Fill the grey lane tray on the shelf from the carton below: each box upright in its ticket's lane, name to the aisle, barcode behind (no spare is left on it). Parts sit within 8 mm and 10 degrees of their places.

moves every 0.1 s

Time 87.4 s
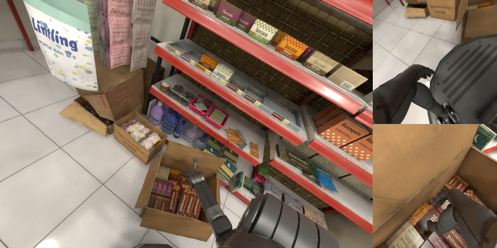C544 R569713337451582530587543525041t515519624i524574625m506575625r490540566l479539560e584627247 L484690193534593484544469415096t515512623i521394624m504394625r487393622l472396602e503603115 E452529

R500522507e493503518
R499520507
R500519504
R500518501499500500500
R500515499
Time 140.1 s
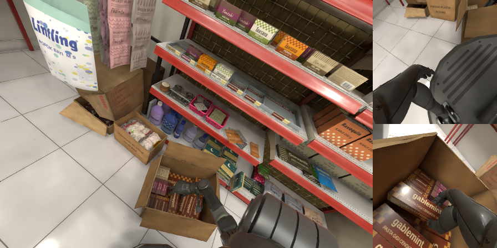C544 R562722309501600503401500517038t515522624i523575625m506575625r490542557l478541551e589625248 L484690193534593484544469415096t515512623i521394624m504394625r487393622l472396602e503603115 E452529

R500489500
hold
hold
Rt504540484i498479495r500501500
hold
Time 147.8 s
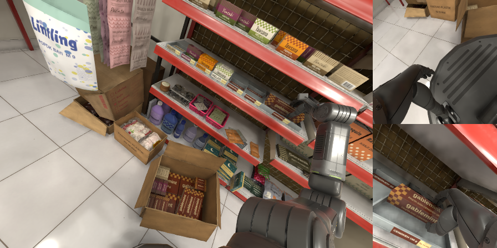C544 R657564373520587545543451576056t515513624i524584626m506584625r490540562l478540557e628577268 L484690193534593484544469415096t515512623i521394624m504394625r487393622l472396602e503603115 E452529

R498490499504500497500i500501500m500499500r500501503l500500502
R498493499503500498500i500498500m500497500r500500502
R498497498i500496500r500500502
R496496492i500497500l501500501
R491494484r500500501e502501488
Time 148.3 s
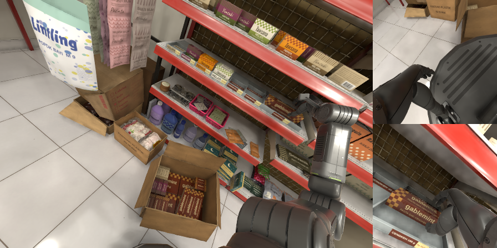C544 R656561372522585548542447574054t515512624i524582626m506582625r490541565l478540559e628578267 L484690193534593484544469415096t515512623i521394624m504394625r487393622l472396602e503603115 E452529

R484494475
R481497469l500499501
R483499473
R488499481
R494499491
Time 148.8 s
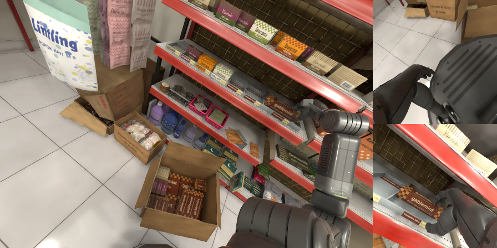C544 R649560360522584549542447573054t515512624i524582626m506582625r490541566l479539560e628582258 L484690193534593484544469415096t515512623i521394624m504394625r487393622l472396602e503604115 E452529

hold
hold
hold
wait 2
R498499500
R498498500
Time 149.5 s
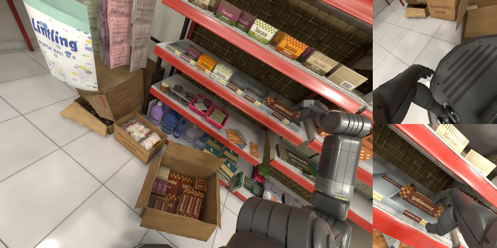C544 R648560359522585548542447574054t515512624i524582626m506582625r490541566l479539560e627583257 L484690193534593484544469416096t515512623i521394624m504394625r487393622l472396602e503604115 E452529

R498498500
hold
hold
R496500495500498500500
R492501489500495499500
R485505481499490499500
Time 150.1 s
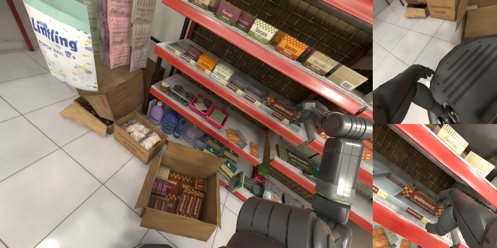C544 R647560357521585549540447575054t515512624i524582626m506582625r490541566l479539560e627583255 L484690193534593484544469416096t515512623i521394624m504394625r487393622l472396602e503604115 E452529

R478512475499486499500
R470524472498482500500
R463536471498478501500t500502500i500498500m500498500
R459545473498476502500t500505500i500497500l500500499
R459549477498477502500t500502500i500498500
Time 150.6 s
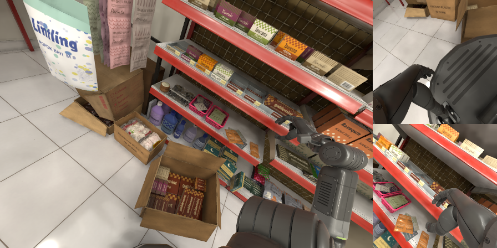C544 R628577342502586551510449586050t515515624i524580626m506580625r490541566l478539560e621595238 L484690193534593484544470415096t515512623i521394624m504394625r487393622l472396602e503604115 E452529

R460551481497478502500
R461553483497478503500l501500500
R462555485497478503500t500499500
R463556486497478503500
R462557487498479502500
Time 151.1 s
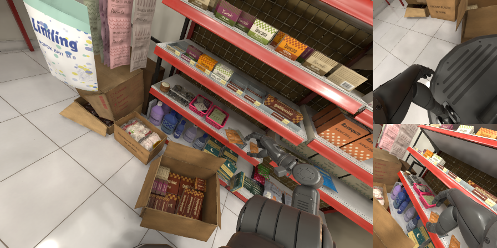C544 R608606334481588543478453586050t515514624i524579626m506580625r490541566l479539559e608606226 L484690193534593484544470416096t515512623i521394624m504394625r487393622l472396602e503604115 E452529

R463556488498479502500t500502500i500498500m500498500e476520494
R463556489497480501500t500505500i500497500e478518498
R464556490498480501500t500502500i500499500
R463556489498480500500
R462557489499480499500
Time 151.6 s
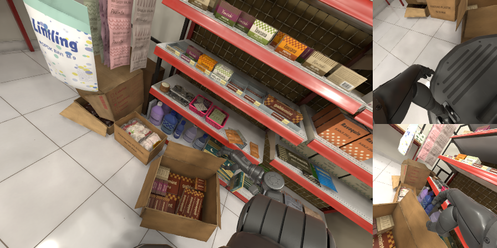C544 R590632328467589532453455576046t515517624i524578626m506578625r490541566l479539559e597615225 L484690193534593484544469416096t515512623i521394624m504394625r487393622l472396602e503604115 E452529

R462556489499481497500t500499500
R463555490500482496500
R462555489501482496500
R461555489501482496500t500502500i500498500m500498500
R461554489502483495500t500505500i500497500
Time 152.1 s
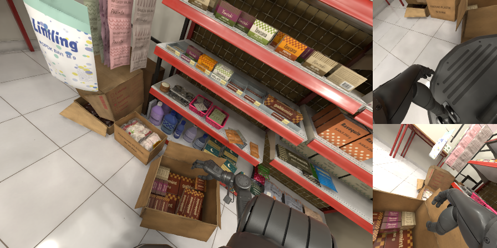C544 R569665322463591520426458553045t515517624i524577626m506577625r490541566l479539559e590621228 L484690193534593484544469416096t515512623i521394624m504394625r487393622l472396602e503604115 E452529

R461555489502483494500t500502500i500498500e483512511
R462556489503483493500e482513513
R463555490503484493500
R465556490504485493500t500499500
R468555491504485494500
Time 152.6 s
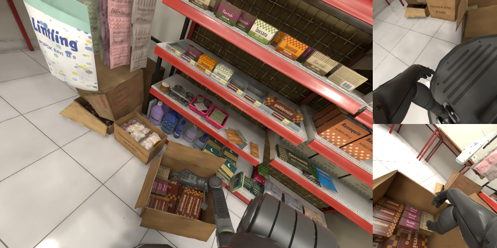C544 R550694316469594516410465527043t515518624i524576626m506576625r490541566l479539559e581627234 L484690193534593484544470415096t515512623i521394624m504394625r487393622l472396602e503603115 E452529

R475552493503487495500
R483544496502490496500
R491531498501494497500
R496519499500497498500
R499509500500498499500
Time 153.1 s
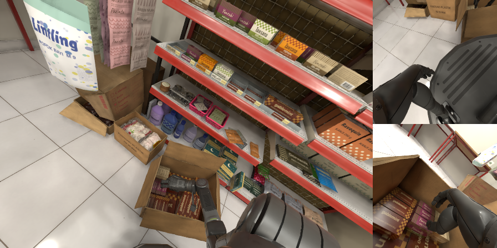C544 R543712314472595514406470514043t515518624i524576626m506576625r490541566l479539559e576630245 L484690193534593484544469416096t515512623i521394624m504394625r487393622l472396602e503603115 E452529

R500502500
hold
hold
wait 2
R501500499
hold
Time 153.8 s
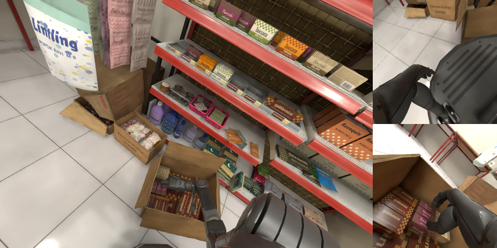C544 R544713314472595514406470513043t515518624i524576626m506576625r490541566l479539559e576630246 L484690193534593484544469416096t515512623i521394624m504394625r487393622l472396602e503603115 E452529

hold
hold
R500502501
R500507502
R500514503499500499500
R501519503499500498500
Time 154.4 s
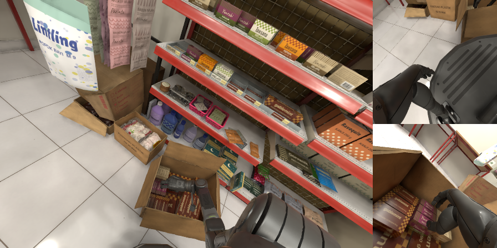C544 R544716314472595514406470513043t515518624i524576626m506576625r490541566l479539559e575631248 L484690193534593484544469415096t515512623i521394624m504394625r487393622l472396602e503603115 E452529

R501521504499500497500
R501520503499500497500
R500517502
R500514501
R500511500
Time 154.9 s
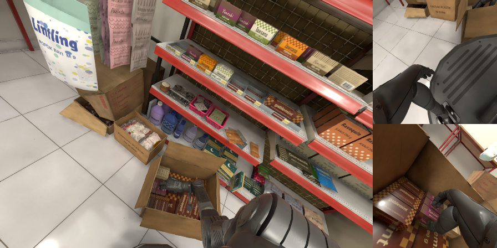C544 R544725316475596512405473514043t515518624i524576626m506576625r490541566l479539559e572631258 L484690193534593484544469416096t515512623i521394624m504394625r487393622l472396602e503603115 E452529

R501508499
R503505499500500500500
R506505498
R508504498500500500500
R509504498i500495500
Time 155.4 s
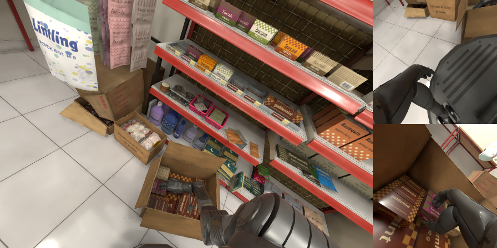C544 R546728316473595513405471513046t515518624i524580626m506578625r490541566l479539559e572631262 L484690193534593484544469416096t515512623i521394624m504394625r487393622l472396602e503604115 E452529

R509504498
R508504498500500499500i500492499m501497500
R507500498i499490499
R505496498i499489499
R502496498i499491499m500498500
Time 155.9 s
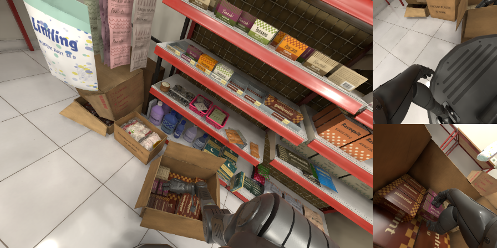C544 R549727315472595513405470513042t515518624i524575625m507576625r490541566l479539559e574630262 L484690193534593484544469415096t515512623i521394624m504394625r487393622l472396602e503603115 E452529

hold
R498500500i500502500m499500500
R498503500i500505501m500501500
R499506500m500501500
R500507500500500501500
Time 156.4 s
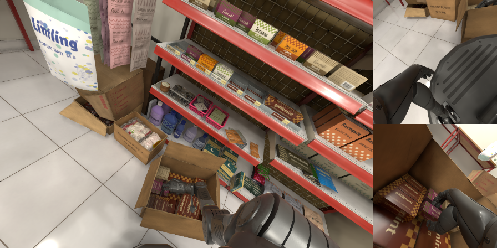C544 R549728315473595513405471513042t515518624i523574625m506575625r490541566l479539559e573630263 L484690193534593484544469415096t515512623i521394624m504394625r487393622l472396602e503603115 E452529

R500508500
R500506501t500503500i500497500m500497500
R499503500t500505499
Rt501514498i500493499m500493499r500500498l500501498
R498499500t502526493i499487497m499488496r500500497l500500497
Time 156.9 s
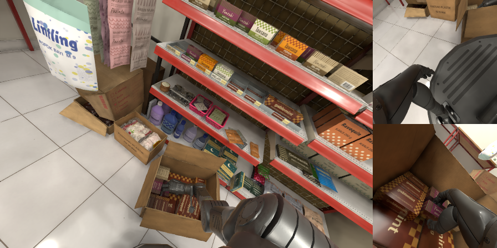C544 R549731315472595512406470514037t515521624i523573626m506573625r490541566l479539559e572629269 L484690193534593484544469416096t515512623i521394624m504394625r487393622l472396602e503603115 E452529

R498498500t503529491i499485496m499486495r500500497l501500497
R497498500t500500501i500498500m500498500r500500501l500500502
R498498500t501515496i499490498m500491498r500500501l500500501
R498498500t503530488i498483495m500484494r500501498l500501499
Rt504537482i498481493m499482492r500500497
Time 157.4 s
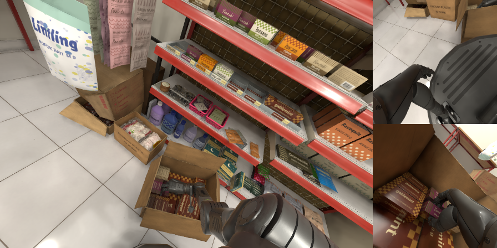C544 R547731315472595512405470514025t516528624i523568625m506568625r490541564l479539558e571630268 L484690193534593484544469416096t515512623i521394624m504394625r487393622l472396602e503603115 E452529

Rt504539482i498479493m499480492r500500497l501501497
Rr500500497l501501498
Rt504537482l500501498
Rr500500497l500500498
hold
Rr500501497l500501498
hold
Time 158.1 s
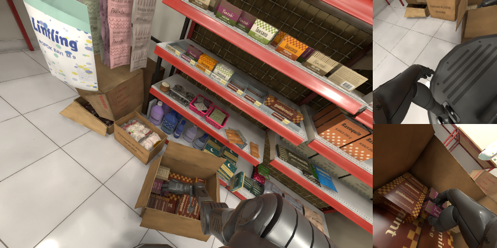C544 R547731315472595512406470514023t516529623i524567625m506568625r490541558l478541552e571630268 L484690193534593484544469416096t515512623i521394624m504394625r487393622l472396602e503603115 E452529

hold
R500495500
R500489500t504538482r499501499l500500499
R500480500
R500471500
